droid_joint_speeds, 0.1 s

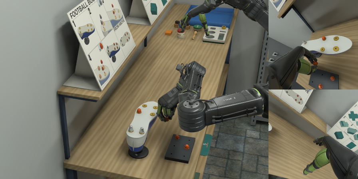R joints 102 52 -66 112 -103 99 -124, 469 -214 361, 0 0 -100, 100 0 0, 96, tips 15 -12 123, 21 106 124, 4 106 125, -13 107 122, -28 104 102. L joints 80 39 -85 119 50 -112 116, 456 178 139, 0 0 -100, -72 -69 0, 9, tips 15 -35 125, 24 -58 126, 7 -59 125, -10 -42 57, -22 -41 52. Torso joints 407. Base. Camera 21 1531 1074, 34 -80 -49, -92 -39 0

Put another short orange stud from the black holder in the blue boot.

[0.00, 0.00, 0.00, 0.00, 0.00, 0.00, 0.00, 0.00, 0.000, 0.000, 0.000, 0.000, 0.000, 0.000, 0.000, 0.000, 0.000, 0.000, 0.000, 0.000, 0.000, 0.000, 0.000, 0.22, -0.27, -0.08, -0.40, 0.45, -0.25, 0.57, 1.00, 0.000, 0.000, 0.000, 0.000, 0.000, 0.000, 0.000, 0.000, 0.000, 0.000, 0.000, 0.000, 0.000, 0.000, 0.000, 0.001, 0.000, 0.000, 0.00]
